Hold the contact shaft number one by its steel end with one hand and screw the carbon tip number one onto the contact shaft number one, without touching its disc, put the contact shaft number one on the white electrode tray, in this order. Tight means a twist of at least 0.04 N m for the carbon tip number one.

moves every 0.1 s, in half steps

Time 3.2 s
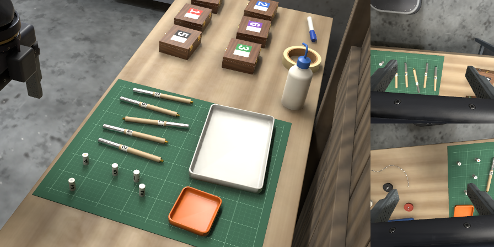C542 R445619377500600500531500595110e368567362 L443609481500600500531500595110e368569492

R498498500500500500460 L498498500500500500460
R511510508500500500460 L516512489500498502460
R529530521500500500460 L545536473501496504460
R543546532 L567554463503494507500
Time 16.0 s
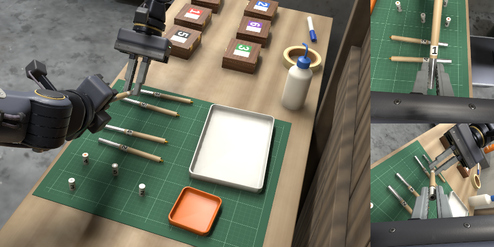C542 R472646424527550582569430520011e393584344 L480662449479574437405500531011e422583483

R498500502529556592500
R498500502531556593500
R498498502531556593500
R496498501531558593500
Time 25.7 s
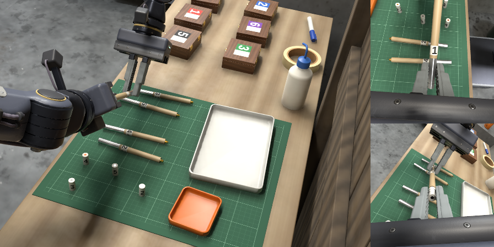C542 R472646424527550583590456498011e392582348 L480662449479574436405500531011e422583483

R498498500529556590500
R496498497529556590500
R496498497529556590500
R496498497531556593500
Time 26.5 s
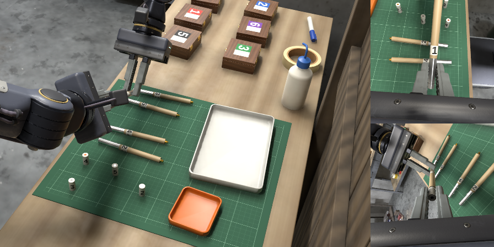C542 R472646424527550582540572443011e390579357 L480662449479574436405500531011e422583483

R496498497522542571500
R496498497512522537500
hold
hold
R496498497500500500510
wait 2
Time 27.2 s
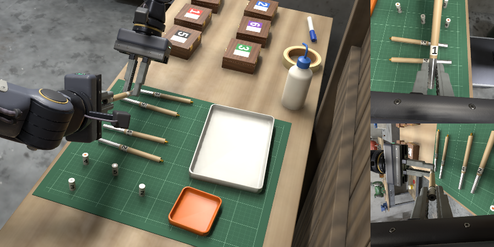C542 R472646424527550582503585448011e390579359 L480662449479574436405500531011e422583483

hold
hold
hold
R498498500497496493500
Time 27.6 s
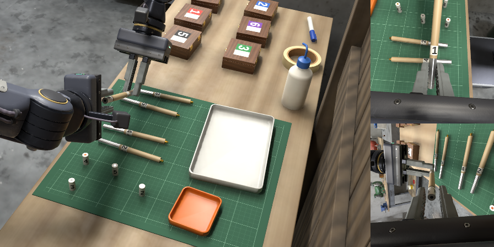C542 R472646424527550582503585448021e390579359 L480662449479574436405500531011e422583483

R498498500488478461500
R498498500478458429500
R496498497473446412500
R496498499471444410500e504506487
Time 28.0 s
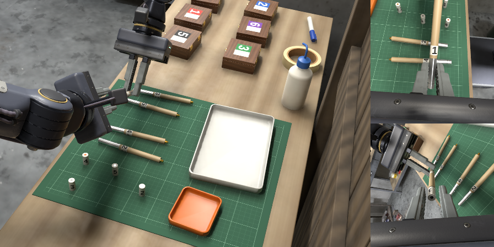C542 R472646424527550582550566444021e390579356 L480662449479574436405500531011e422583483

R498498500471444408500
R498498500471446408500
R498498498471446410500
R496498497471446410500
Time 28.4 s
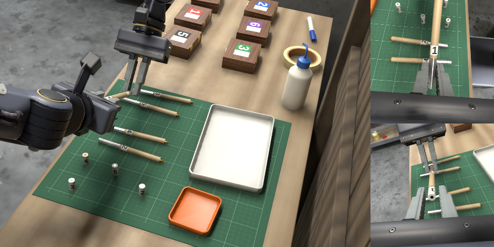C542 R472646424527550582594505466021e391581352 L480662449479574436405500531011e422583483

R496498499469444407500
R496498499471444408500
R498498500471446410500
R498500498471446410500
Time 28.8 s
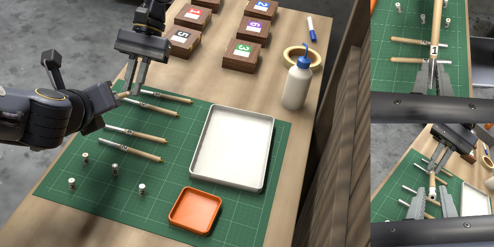C542 R472646424527550582585448504021e392583347 L480662449479574436405500531011e422583483

R496498497471444408500
R496498497471444410500
R498498500471446410500
R498498500471446410500
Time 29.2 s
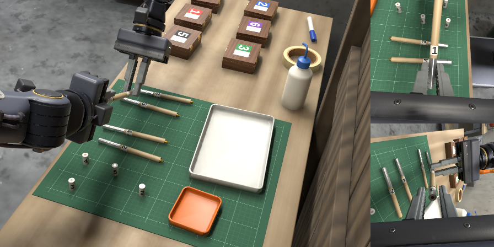C542 R472646424527550582516413547021e393586341 L480662449479574436405500531011e422583483

R498498498471446412500
R496498497471446410500
R496498499471444408500
R498498500471444408500
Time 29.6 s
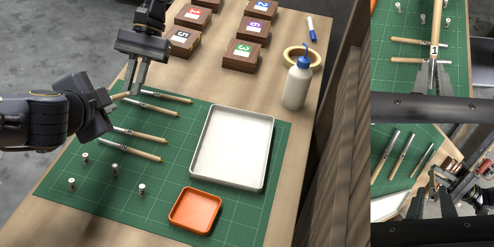C542 R472646424527550582443439555021e395590335 L480662449479574436405500531011e422583483

R498498500471446410500
R498500498471446410500
R496498497471446410500
R496498499471446410500e510524479
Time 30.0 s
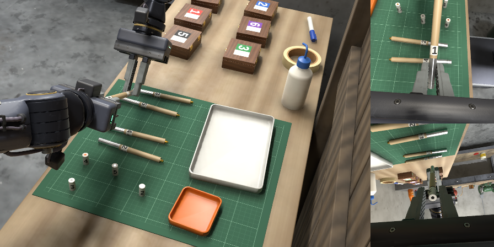C542 R472646424527550582404503530021e397595329 L480662449479574436405500531011e422583483

R496498499471446410500
R498498500469444407500
R498500498471446410500
R498498500473446410500
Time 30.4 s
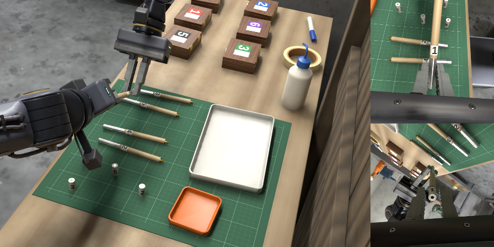C542 R472646424527550582425564486021e399601325 L480662449479574436405500531011e422583483

R496498499471444408500
R498498500471446410500
R498498500471446410500
R498500500474450416500
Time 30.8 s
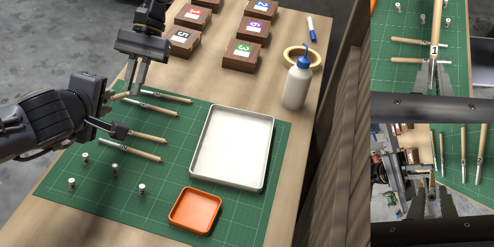C542 R472646424527550582491586450021e401609321 L480662449479574436405500531011e422583483

R498498498483468446500
R496498499493488481500
hold
R496498499500500500500
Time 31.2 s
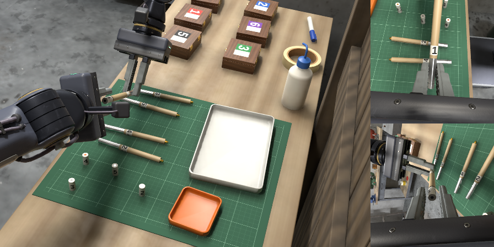C542 R472646424527550582519581444021e402612320 L480662449479574436405500531011e422583483

R498498498500500500492
hold
hold
hold
R498498500500500500495
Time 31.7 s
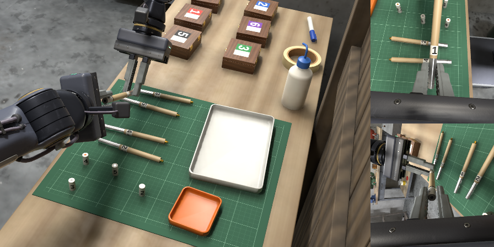C542 R472646424527550582519581444011e402612320 L480662449479574436405500531011e422583483

hold
R496498499503504505500
R496498499512522537500e493480507
R498498500522542571496
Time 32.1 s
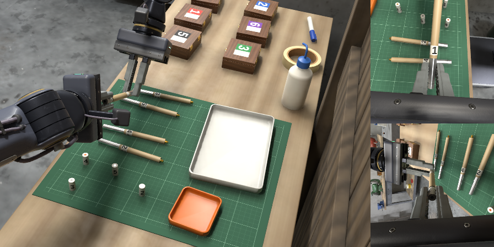C542 R472646424527550582498586448011e402610320 L480662449479574436405500531011e422583483

R498498502529554588500
R498500500529554588500
R496498499529556590500
R498498500529556592500
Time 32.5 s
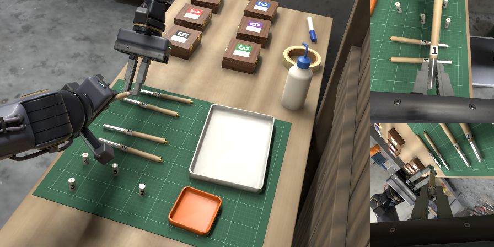C542 R472646424527550582429568482011e399603324 L480662449479574436405500531011e422583483

R498498500529554590500
R498498500529554588500
R498498500529554590500
R496498499529556590500
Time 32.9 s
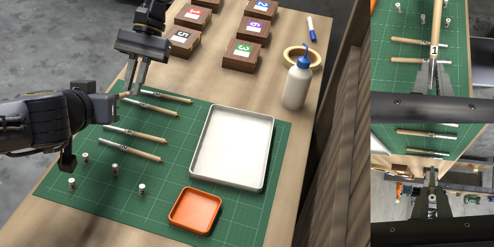C542 R472646424527550582404517521011e397596329 L480662449479574436405500531011e422583483

R498500500529554588500
R498498500529554588500
R498498500529556592500
R498498500529554590500
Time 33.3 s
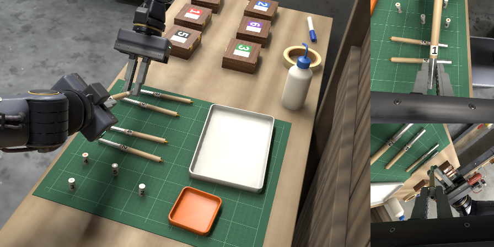C542 R472646424527550582431451553011e395591334 L480662449479574436405500531011e422583483

R498500500529554588500
R498500500529554590500
R498498500529556592500
R498498500529556590500
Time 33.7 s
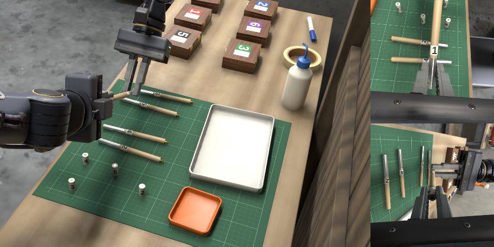C542 R472646424527550582510414549011e394586340 L480662449479574436405500531011e422583483

R498498500529554588500
R498498500529554588500
R498498500529556590500
R498498500529556592500
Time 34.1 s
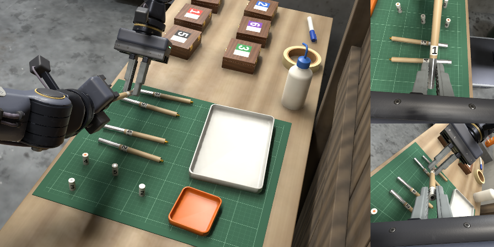C542 R472646424527550582575436514011e392583346 L480662449479574436405500531011e422583483

R498500500529556590500
R498500500529556590500
R496500499529556590500
R498498500529556590500
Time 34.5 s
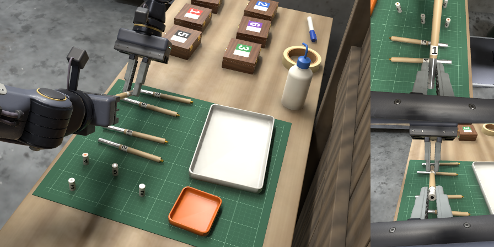C542 R472646425527550582595498470011e391581351 L480662449479574436405500531011e422583483

R498498500529554588500
R498498500529554590500
R498500500529554588500
R498500500529556590500
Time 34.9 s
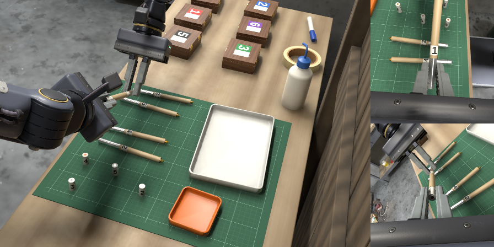C542 R472646425527550582556561445011e390580356 L480662449479574436405500531011e422583483

R496500499529556590500e497494528
R496498499526550582500
R498498500517532554500
R498498500507512519500
